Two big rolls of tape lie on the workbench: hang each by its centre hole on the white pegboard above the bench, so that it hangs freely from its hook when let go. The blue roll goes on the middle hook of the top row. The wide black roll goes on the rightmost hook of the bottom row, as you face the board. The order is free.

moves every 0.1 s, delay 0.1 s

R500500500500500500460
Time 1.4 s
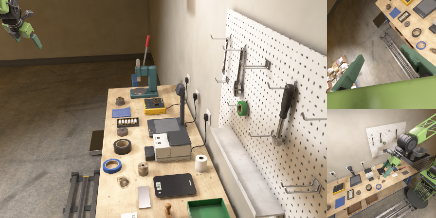C527 R340593602497575565594525477104e348514449

R503508501500501500460
R509520501499502500460
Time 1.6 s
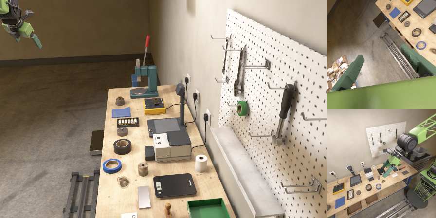C527 R340593602497575566594525476101e348514449

R515534503499502499460
R520543504499503499461
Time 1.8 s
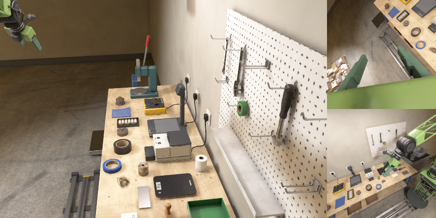C527 R342599602498576565594524475075e348514451

R522549503498504499500
R522551503497505499500
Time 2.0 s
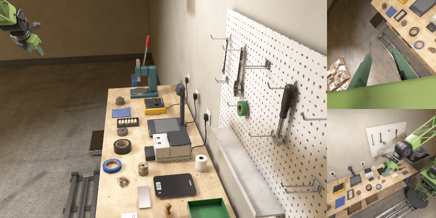C527 R347609603500577564593523472047e349515454

R522551504498505499500
R522551504498505499500
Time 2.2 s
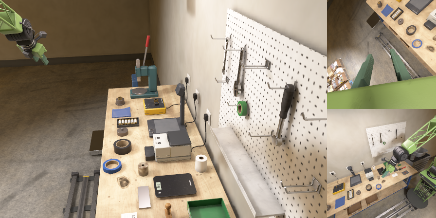C527 R351620604503578563592522468044e350517460

R522550503497506499500
R522550503497506499500
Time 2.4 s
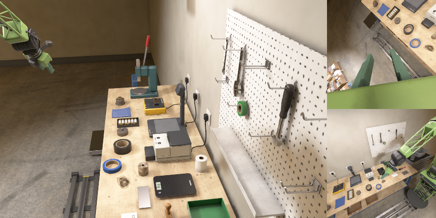C527 R356631605506579561591521464044e351520466

R522549503498505499500
R521548503498505499500
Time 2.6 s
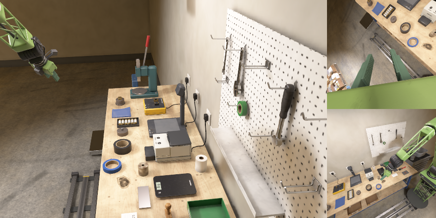C527 R361642605509580560590520460044e352522472

R519545503498505498500
R517542503498505498500
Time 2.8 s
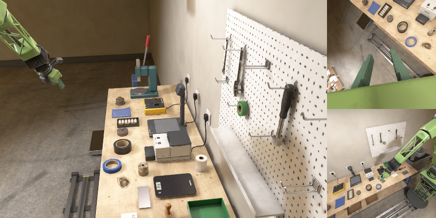C527 R366652606512581558588519457044e354526479

R517539503498505499500
R518538503498505499500
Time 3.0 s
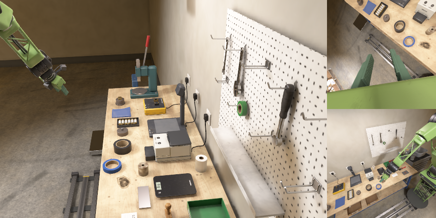C527 R369661607515581556587517453044e355529486

R517539503498505499500
R516540503498505499500
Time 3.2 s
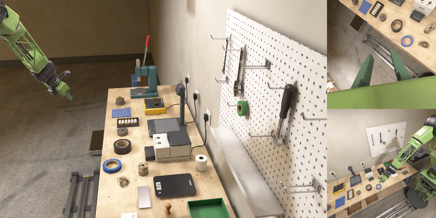C527 R373669607517582555585516450044e356533492

R517542503498506499500
R519545503497506499500
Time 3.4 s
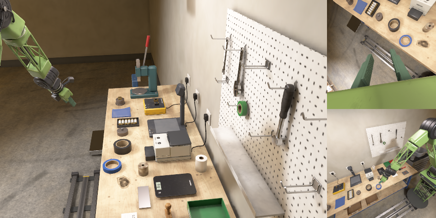C527 R376678608520583552583514446044e358537498

R520548504497506499500
R520550504498506498500
